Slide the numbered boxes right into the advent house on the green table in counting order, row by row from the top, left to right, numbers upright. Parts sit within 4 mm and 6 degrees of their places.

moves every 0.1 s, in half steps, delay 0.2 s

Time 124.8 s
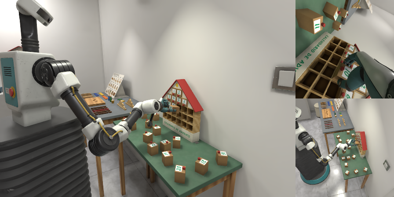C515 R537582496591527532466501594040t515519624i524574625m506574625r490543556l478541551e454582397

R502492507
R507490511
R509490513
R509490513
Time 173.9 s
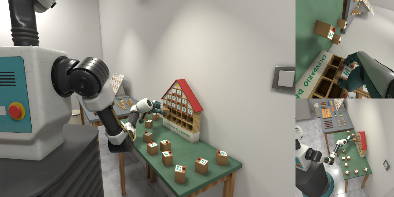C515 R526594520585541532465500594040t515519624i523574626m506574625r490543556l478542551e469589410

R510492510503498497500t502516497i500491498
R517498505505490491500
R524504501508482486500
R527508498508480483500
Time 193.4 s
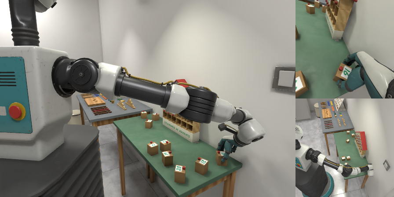C515 R587619423473596505519500598042t515518624i524575625m506575625r490540565l478539559e534535365

R448428528512482522500m499490497r500500497
R426420543511476529500l501500498
R412422555501476528500t501517496r500500497l500500498
R407434566486480523500
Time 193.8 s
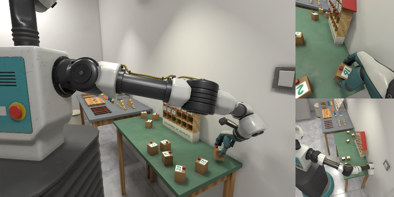C515 R583611425466594507513497599040t515519624i523574626m506574625r490540562l479540556e535530366

R406446573476486516500r500501497l500500498
R410466572470494505500
R414484565466500495500r500501498l500501498
R421496555467504485500
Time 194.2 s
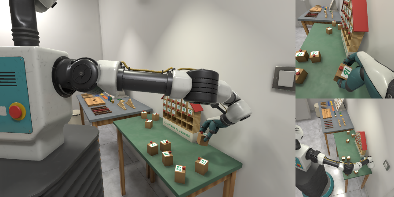C515 R566598438451587496500505600040t515518624i523574626m506574625r490540559l479540553e536523368

R425498550470508480500
R429496546474510475500t502518497r499501499l500501499
R431490547481512468500
R433482550489512462500
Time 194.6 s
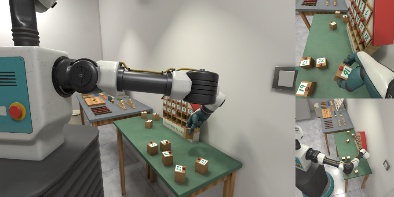C515 R551597449457587477502527596040t515518624i523574626m506574625r490541557l478541552e536525369

R436478547497508453500m500492498r500502499
R440480543506502447500
R450484535511490442500
R464492529514482442500
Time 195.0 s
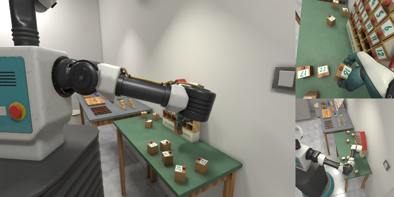C515 R538595459481594471517532593040t516519624i523574626m506574625r490543556l478541551e532544370

R477498528514474442500
R484504529514472444500
R488508533514470444500
R490512537515470446500
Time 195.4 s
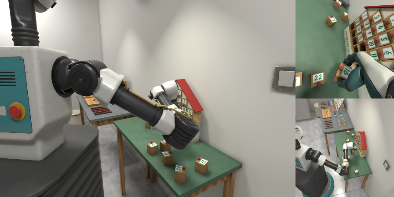C515 R533594465516596479516518597040t516519624i523574626m506574625r490543556l478541551e522563374

R494514538517470444500
R498516540517470444500
R500518541515472443500
R501518542515474443500
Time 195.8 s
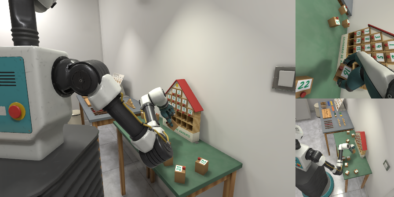C515 R532596474556583498498503600040t516519624i523574626m506574625r490543556l478541551e498586378

R504512551514474442500
R509504561513474443500
R510490568509474453500
R512474566502476472500
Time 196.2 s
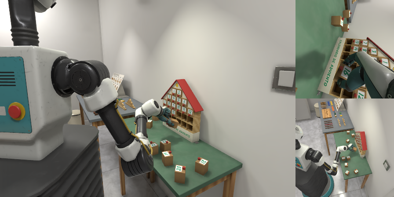C515 R534599482579560515483498598040t516519624i523574626m506574625r490543556l478541551e486592378

R510470548501482487500
hold
R499492501500498500500
R497494497
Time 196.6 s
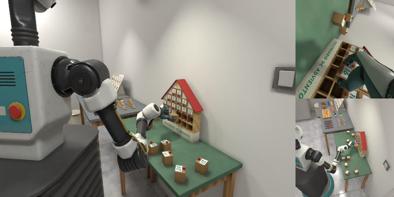C515 R537595496586540530467501594040t516519624i523574626m506574625r490543556l478541551e484592385

hold
R500496500
R504494501499496501500
R507490504496494502500t500517497i499491498
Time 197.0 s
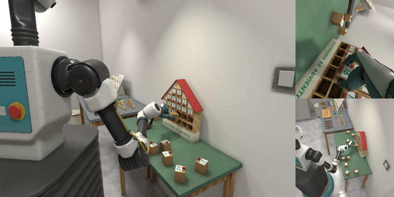C515 R537594496586541530467501594040t516519624i523574626m506574625r490543556l478541551e484592386

R509488508
R510488512
R510490512
R512492508501496496500
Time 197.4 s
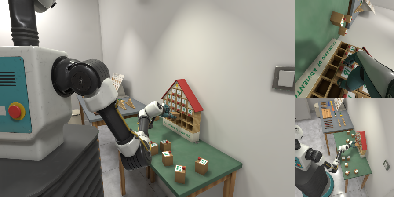C515 R538594497585542532464503593040t515518624i523574625m506574625r490543556l478541551e486591387

R517500502505488489500
R524506501509482484500
R528508499509480484500
R524506501508484486500
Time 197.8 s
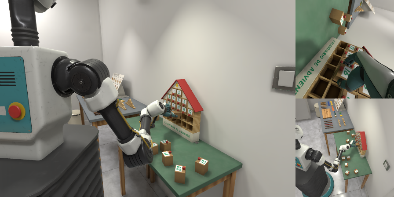C515 R542593499585538536460502592040t515518624i523573625m506573625r490543556l478541551e490589385

R514502500504490490500
hold
hold
R499496499t501516497i500492498m500493498
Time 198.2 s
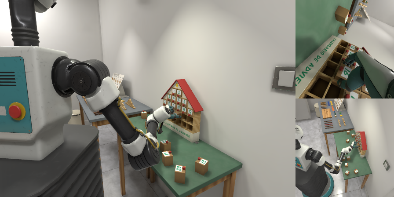C515 R546595500584529545452502588040t515518624i523573625m506573625r490543556l478541551e494588383

R499498499t500507499i500497499m500497499
R497500500t500499500i500501500m500501500
R496500499t500497500i500503500m500503500
R486498492t500496500i500504500m500504500
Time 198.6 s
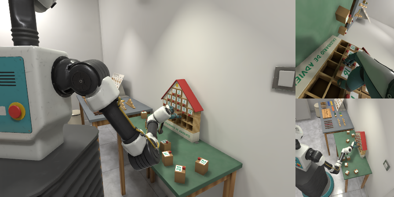C515 R546595500584529546452502588041t515518624i524574625m506574625r490543556l478541551e494588383

R471498484500502500500t500495500i500506500m500506500r500499502l500499502
R458496477500504500500t500497500i500504500r500498506l501498505
R455494474500506500500t500499500r500499504l500499504
R474488467500508500500r500497504
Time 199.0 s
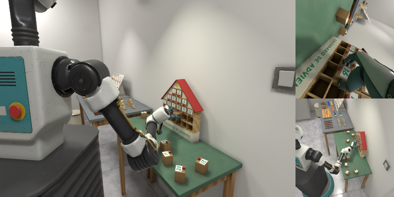C515 R543595498584529545452502588052t515513625i524579625m506579625r490543557l478541552e491590380

R498486465500508500500r500498504l500500502
R525486477
R538488495
R540494510r500500502l500500502
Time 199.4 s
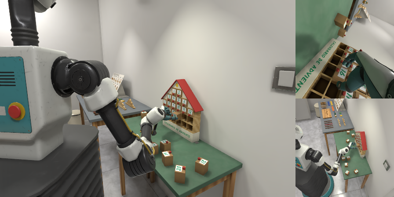C515 R539594493586529541456502590053t515513624i524580625m506581625r490540562l478540555e490590376

R533494515
R523496514
R514494508r500501501l501500501
R507496504
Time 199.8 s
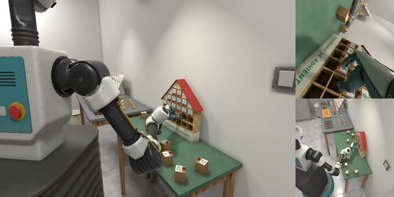C515 R546593493587529541457502590053t515513624i524580625m506581625r490539565l478540558e496587377

hold
Rl500499501
hold
hold
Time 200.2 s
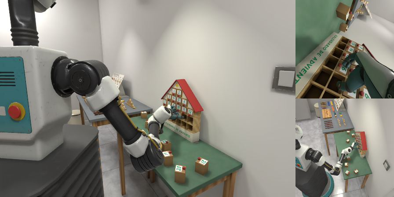C515 R548593494586529541457502590052t515513624i524580625m507580625r490540566l479540559e496587378

R493496496m499502501
R483496492
R469498487
R460498481499500501500t500501500
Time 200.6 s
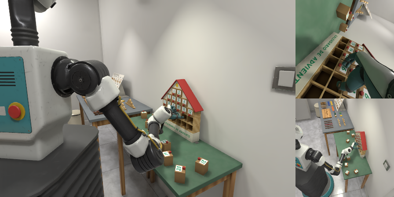C515 R547593494587529541457502590053t515513624i524580625m506581625r490540566l479539560e496587378

R464502471490496510500t500506499i500497500m500497499r500500499l500500499
R475506465482488522500t500502500i500498500m501497500r499500500l501500500
R489510462471484531500t500506500i500497500m501497500r500500499l500500499
R496512463464480535500t500499500i500500501r500500501l500500501
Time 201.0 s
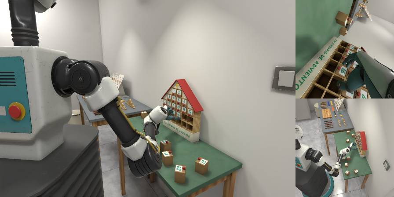C515 R541594490585534541455504589049t515516624i524579625m506580625r490540566l478539559e494588374

R502510466460480536500t500499500i500501500
R502510466460480536500i500501500
R502506466460482536500
R500504462459482538500r500500499
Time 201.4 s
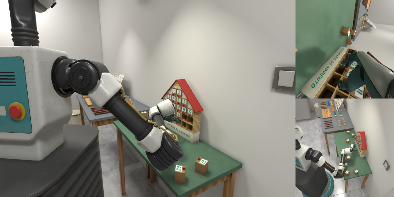C515 R541598482566564539441513579048t515516624i524579625m507578625r490540567l478539560e515571367

R502502455459482538500
R501500449461482538500
R501498449467484538500
R500496453474486533500
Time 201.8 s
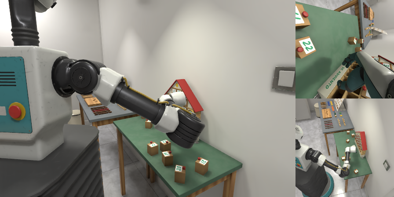C515 R540600475547584527429517569048t515515624i524579625m507578625r490540566l478539560e526556368

R499494469484492520500
R497496486492496509500
R496496496497500503500
hold
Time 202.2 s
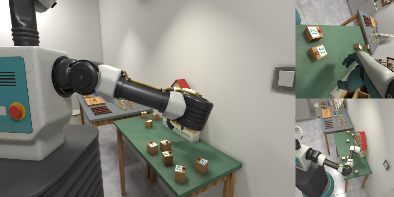C515 R540601467529594516421514560048t515515624i524579625m507578625r490540566l478539560e532542369

hold
hold
B501502498
B505508493
B511516485
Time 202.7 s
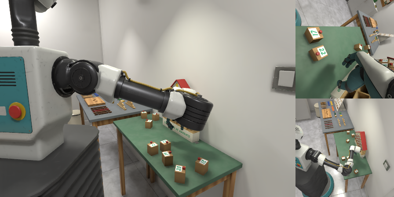C515 R540601467528595515421514560048t515515624i524579625m507578625r490540566l478539560e532543369

R494496503 B517526476
B522534469
B527542462
B531547456
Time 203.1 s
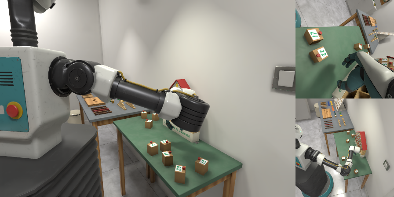C515 R539601466529595515424513563048t515515624i524579625m507578625r490540566l478539560e527543369

B534551451
B537555447
B539558445
B541559443
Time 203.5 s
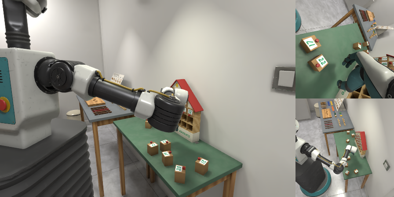C515 R532600464531595511432514572048t515515624i524579625m507578625r490540566l478539560e508543369

B540558444
B539557445
B536554449
B534551452
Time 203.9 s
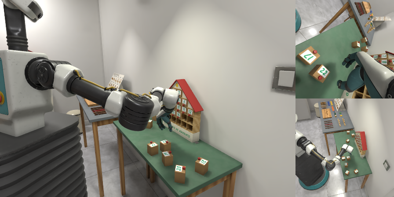C515 R524600463532595506445514582048t515515624i524579625m507578625r490540566l478539560e485543373

B530545457
B525538464
B519529472
B514522480
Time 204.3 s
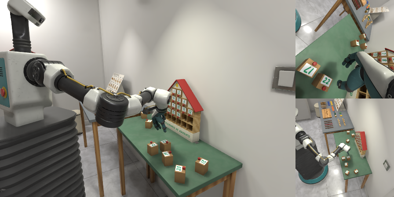C515 R516601464532595500458514590048t515515624i524579625m507578625r490540566l478539560e463543381

B509513487
hold
hold
hold
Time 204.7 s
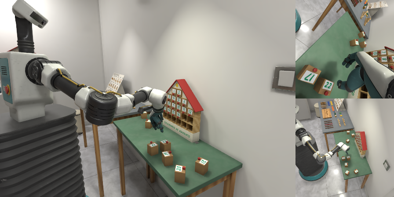C515 R514601464532595499463514592048t515515624i524579625m507578625r490540566l478539560e458543384

hold
hold
hold
hold
